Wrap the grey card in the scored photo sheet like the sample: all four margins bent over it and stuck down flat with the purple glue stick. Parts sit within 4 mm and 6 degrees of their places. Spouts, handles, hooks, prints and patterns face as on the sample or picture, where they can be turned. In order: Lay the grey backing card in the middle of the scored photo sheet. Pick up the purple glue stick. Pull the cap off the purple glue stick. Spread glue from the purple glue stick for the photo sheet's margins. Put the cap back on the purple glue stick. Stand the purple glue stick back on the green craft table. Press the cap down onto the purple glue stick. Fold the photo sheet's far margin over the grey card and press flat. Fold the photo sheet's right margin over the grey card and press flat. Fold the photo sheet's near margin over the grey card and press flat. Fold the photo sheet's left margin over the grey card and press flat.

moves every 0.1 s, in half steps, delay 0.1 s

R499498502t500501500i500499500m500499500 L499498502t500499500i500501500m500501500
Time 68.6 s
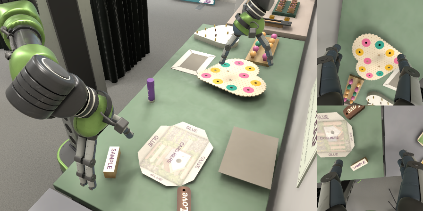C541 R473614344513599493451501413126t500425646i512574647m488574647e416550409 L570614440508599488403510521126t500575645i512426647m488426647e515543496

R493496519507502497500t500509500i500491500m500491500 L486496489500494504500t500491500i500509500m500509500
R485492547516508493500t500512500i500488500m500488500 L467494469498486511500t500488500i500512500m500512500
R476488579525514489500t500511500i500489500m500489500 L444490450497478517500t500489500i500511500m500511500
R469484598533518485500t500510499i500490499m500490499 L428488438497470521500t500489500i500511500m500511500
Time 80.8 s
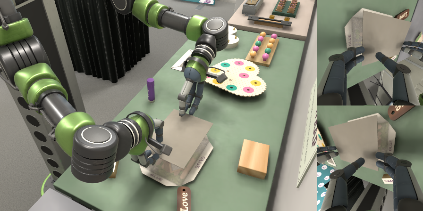C541 R494627362528586543455551427025t500479645i512521646m488521646e417581391 L515626396474586456454449427025t500522646i512479647m488479646e473575486

hold
hold
R502498506 Li500507498m500508498
hold
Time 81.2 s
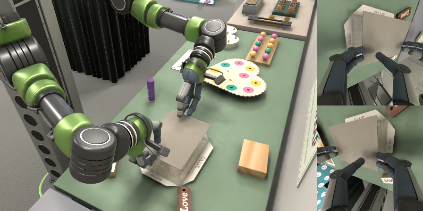C541 R497629361526586543454551427025t500479645i512521646m488521646e418581391 L518628394473586457455449427025t500522646i512479647m488479647e474575486

Rm500493499
Ri500493499
hold
hold
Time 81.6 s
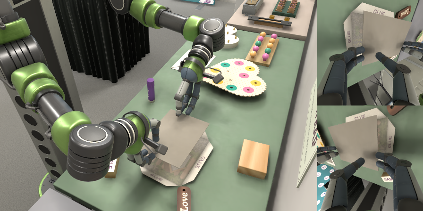C541 R495627362527586543455551427025t500479645i512521647m488521647e417581391 L516627395473586457454449427025t500522646i512480647m488480647e473576486

hold
hold
Ri500493498m500493498 Lm500507498
R499498508
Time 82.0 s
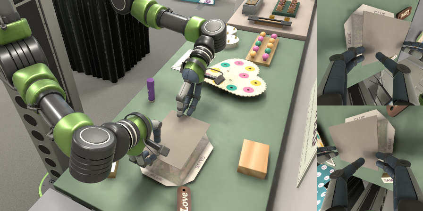C541 R496628361527586543454551427025t500479645i512521647m488521647e417581391 L517628395473586457455449427024t500522646i512480647m488480647e473575486

R499518508 L494518499i500506498m500507497
R502546509m500492497 L497546500
R502564509i500493497 L497564500
R502568509502500499500 L497566500i500506498
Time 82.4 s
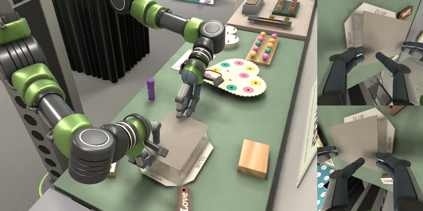C541 R495632362527586543454551427025t500479645i512521647m488520647e418581391 L517632395473586457455449427024t500522646i512480646m488480646e474575485

R502550509 L494548499
R500528507 L494526499
hold
Rm500494498 Lm500507498
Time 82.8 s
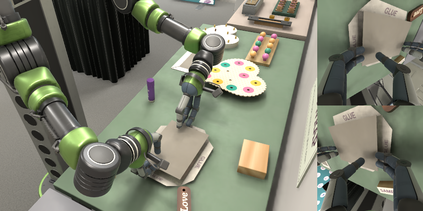C541 R495640362527586543454551427024t500479645i512520646m488520646e418581390 L517640395473586457455449427025t500522646i512480646m488479646e476574484

R500500507
Ri500494499m500494499
hold
Lm500507499
Ri500494499m500494499 Li500506499
hold
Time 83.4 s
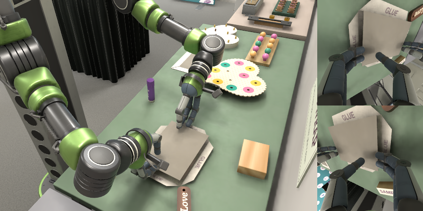C541 R495640362527586543454551427024t500479645i512520647m488520646e418581390 L517640395473586457455449427024t500522646i512480646m488480646e476574484

hold
R502510506 L496508498
R502520506 L498518497
R502522503 L498522497
R500518503 L499516498
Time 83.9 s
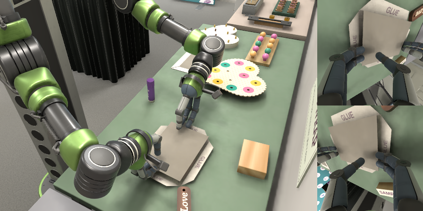C541 R495642362527586543454551427025t500479645i512521647m488521647e419580389 L517642395473586457455449427025t500522646i512480647m488480647e477573483

R497510500 L500508503
R495504496i500494498 L500502507
R495496496 L502496509
R495488496 L503490510i500503499m500504499
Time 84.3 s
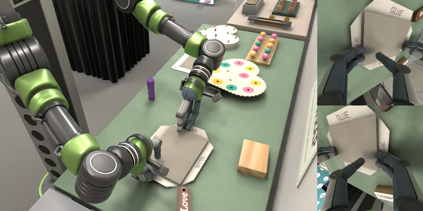C541 R495644361527586543454551427022t500479645i512518646m488518646e419580388 L517644396473586457455449427022t500522646i512482646m488482646e477573483

R495476496i500498499m500498499 L504476509i500501500
R495466496i500500499m500500499 L503466508i500499500m500500499
R496472498i500504501m500503501 L500472507i500496501m500497501
Ri500505502m500505502 L499484506i500495501m500495501
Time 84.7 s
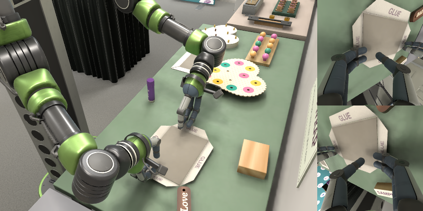C541 R495641360527586543455551427019t500479645i512515645m488515645e419580389 L518641397473586456455448427019t500522646i512484646m488486645e477574484

Lm500495502
R498496501m500503501 Lm500496501
Rm500502500
Ri500501500 Lm500499500
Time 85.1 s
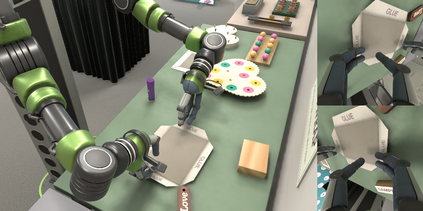C541 R494639360527586543455551427024t500479645i512520647m488519647e419580389 L518639397473586456455448427024t500522646i512480646m488481647e476574485

hold
R500496503502500499500t500496500i500504500m500504500 L497492502500500497500t500504500i500496500m500496500
R498484501510502497500t500488500i500512500m500512500 L495472504500506490500t500512500i500488500m500488500
R498468501522504493500t500480500i500520500m500520500 L492450509499512481500t500520500i500480500m500480500
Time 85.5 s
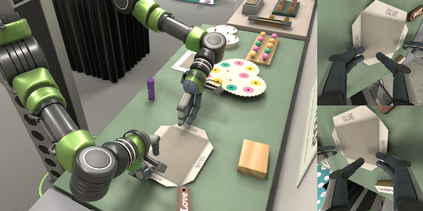C541 R494638360528585545455553428032t500475646i512524647m488524647e419580389 L518638397474586457453449428032t500526646i512476647m488476647e475575486

R500454503533506491500t500476500i500524500m500524500 L480438527500518473500t500521500i500478500m500479500
R502446509540508487500 L466440548501522467500
R505444516545508487500 L451452571500524463500i500492500
R507446527545508487500 L440466587500524463500
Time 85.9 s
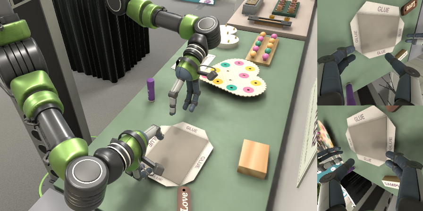C541 R495630361535571561456570444077t500452646i512546647m488547647e419580386 L514628404485590459437459434072t500546646i512456647m488456647e466579492

R512450533546510488500 L434474596500526463500
R514454539546510488500 L434478599500526463500
R516456543548510487500 L434478599500526463500
R516456543547508486500 L434480599500526463500
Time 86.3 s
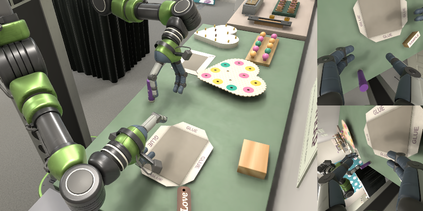C541 R497622366542553574458583464080t500451646i512547647m488548647e419580386 L504624418498592460422473443074t500546646i512455647m488455647e454582502

R518458544547508486500 L434480599500526463500
R518458544545510487500 L436482595500524463500
R516460545545510487500 L445484583501520467500
R516458545547510486500 L456486565501516474500
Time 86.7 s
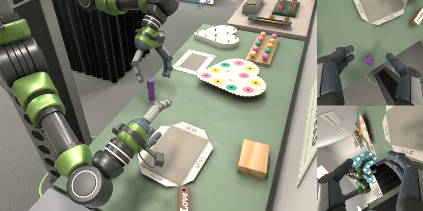C541 R501614374550528582464593490080t500451646i512547647m488548647e419580388 L494621434513590459411492456074t500546646i512455647m488455647e436582516

R518458544547510486500 L473490540
R518460544545510487500
R516464538539508489500
R511472532531506492500
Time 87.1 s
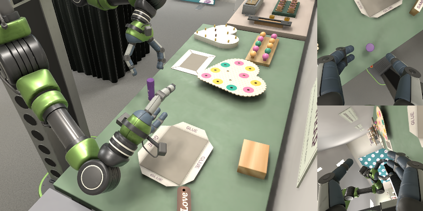C541 R504607381555501583472594517080t500451646i512547647m488548647e417581393 L490620441518589458408500461074t500546646i512455647m488455647e427581522

R505482521519504496500
hold
hold
R498498501502500499500
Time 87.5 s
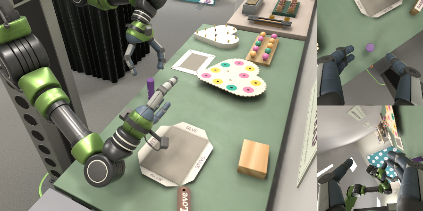C541 R505604384557491582475593528080t500451646i512547647m488548647e416582396 L490620441518589458408500461074t500546646i512455647m488455647e427581522

hold
hold
hold
hold
L503526490499502498500t500493500i500508500m500508500
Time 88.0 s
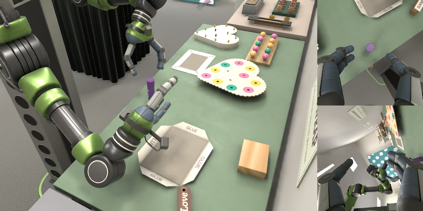C541 R505604384557490582475593529080t500451646i512547647m488548647e416582396 L490620441518589458408500461074t500546646i512455647m488455647e427581522

L509552478t500489500i500512500m500512500
L510560473t500489500i500512500
L509550478t500488500i500512500m500512500
L503530488t500487500i500512500m500512500
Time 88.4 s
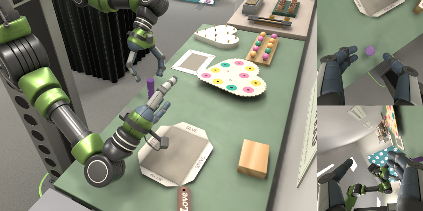C541 R505604384557490582475593529080t500451646i512547647m488548647e416582396 L491626438518589458408500461055t500537646i512465647m488465647e429581521

Lt500487500i500512500m500513500
Lt500487500i500513500m500513500
L498498501t500486500i500513500m500513500
Lt500496499i500502499m500503499
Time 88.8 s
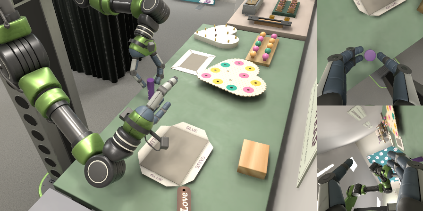C541 R505604384557490582475593529080t500451646i512547647m488548647e416582396 L492630436518589458408500461027t500523646i512478647m488478647e431581521

Lt500492497i500506498m500507498
Lt500486493i500510495m500511495
Lt500483492i500513495m500514494
Lt500484493
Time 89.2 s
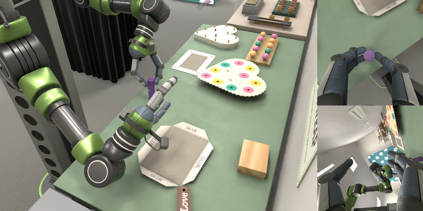C541 R505604384557490582475593529080t500451646i512547647m488548647e416582396 L492630436518589458408500461016t500516645i512483646m488483647e431581521

Li500513496m500514495
hold
hold
Rt500505500i500496500m500496500 L502472499500500503500
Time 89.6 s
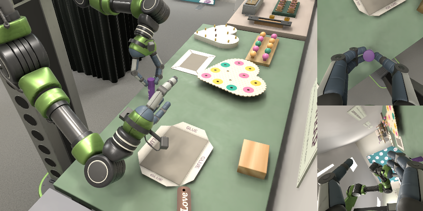C541 R505604384557490582475593529080t500451646i512547647m488548647e416582396 L492630436518589458408500461015t500516644i512483646m488483646e431581521

L506448498496496508500
Ri500496500m500496500 L517436490490490517500
Rt500508500i500493500m500493500 L527442485486486528500
Rt500501500i500499500m500498500 L534454482483482535500
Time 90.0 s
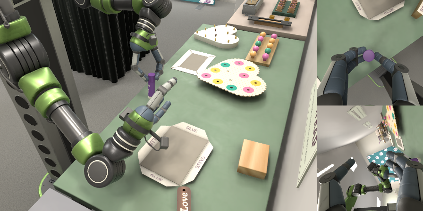C541 R505604384557490582475593529072t500455646i512544647m488545647e416582396 L493624435515589456409496459015t500516644i512483646m488483646e432582519

L539466481481482539500
Rm500502500 L539474481481480539500
L537478483481480539500
L534478482481480539500
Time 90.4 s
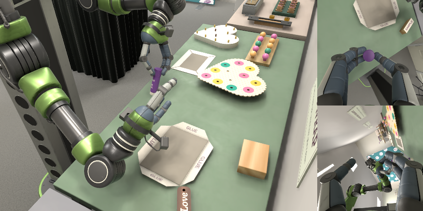C541 R505604384557490582475593529068t500457646i512542647m488542647e416582396 L499617432501586448417472452015t500516644i512483646m488483646e439583513

L534478482481480539500
L534478482480480540500
L533480483480480540500
L533480483481480539500
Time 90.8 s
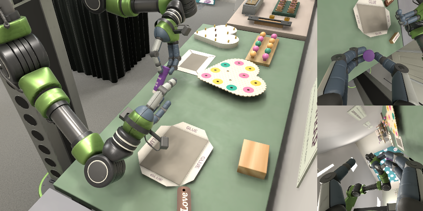C541 R505604384557490582475593529069t500456646i512543647m488543647e416582396 L505613428487577437435446447015t500516644i512483646m488483646e446583509

L533480483481480539500
L533480483481478539500
L533480483480478537500
L531480482480480537500
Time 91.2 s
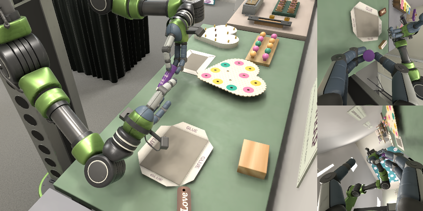C541 R505604384557490582475593529069t500456646i512543647m488543647e416582396 L510610425479567429453429447015t500516644i512483646m488483646e450583507

L531480482480480540500t500486495i500514495
L534480482480480540500
R501498504 L534480482481480539500
R509496516 L531480482481480539500
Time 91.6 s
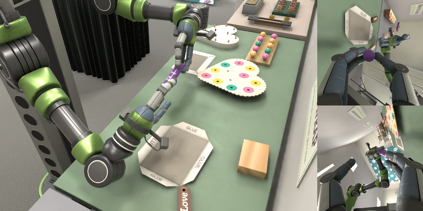C541 R505604384557490582475593529069t500456646i512543647m488543647e416582396 L516606421475552419478415452015t500516645i512484646m488483646e454582506

R518494531 L531480482481480539500
R521494539 L533480481481478539500
R520494537499500498500 L533480481482480536500
R512496523 L528482484484482532500
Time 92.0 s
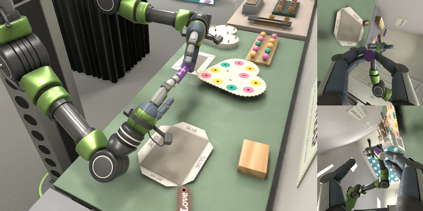C541 R508603389557490582475593529069t500456646i512543647m488543647e415582398 L523602417475535410507408462015t500516645i512484646m488484646e457582505

R506496511 L522484486486486525500
R501498504 L514490492492490516500
hold
L500498500
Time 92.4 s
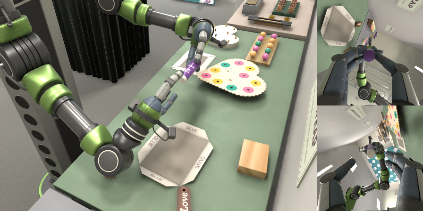C541 R510603391557490582476593528069t500456646i512543647m488543647e415582398 L526600415477526406522407469015t500516645i512484646m488484646e457582504

hold
hold
hold
hold
R523496525500496500500t500508500i500492500m500492500
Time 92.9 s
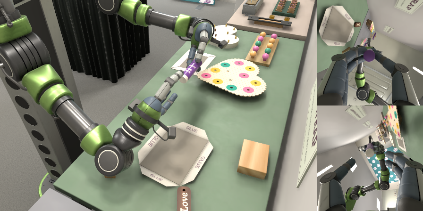C541 R510603391557490582476593528069t500456646i512543647m488543647e415582398 L527600415478525406523407470015t500516645i512484646m488484646e457582504

R546494548500492500500t500512500i500488500m500488500
R554492562t500512500i500488500m500488500
R544492560t500512500i500488500m500488500
R525494541500498500500t500512500i500487500m500488500
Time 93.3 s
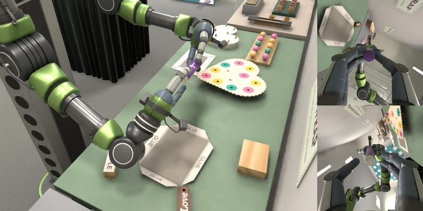C541 R517602398554490584475593527047t500468646i512532647m488532647e418582397 L527600415478525406523407470015t500516645i512484646m488484646e457582504

Rt500513500i500487500m500487500
Rt500513500i500487500m500487500
hold
Rt500507497i500494498m500494498
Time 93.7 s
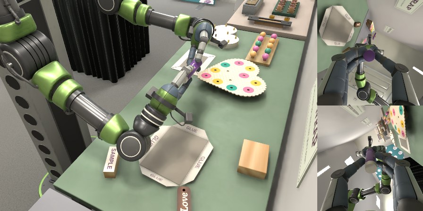C541 R519602402553490584475593527017t500483646i512517647m488517647e419582398 L527600415478525406523407470015t500516645i512484646m488484646e457582504

Rt500514493i500489495m500490495
Rt500522488i500483492m500484492
Rt500523488i500482492m500483493
Ri500481492m500483493
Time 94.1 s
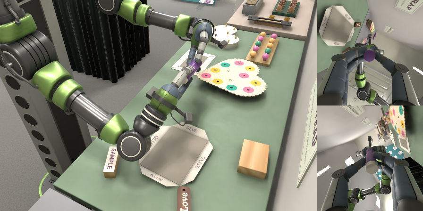C541 R519602402553490584474593527013t500485644i512516646m488515646e419582398 L527600414478525406523407470015t500517645i512484646m488484646e457582504

hold
Ri500480492
L498498501498500501500
hold
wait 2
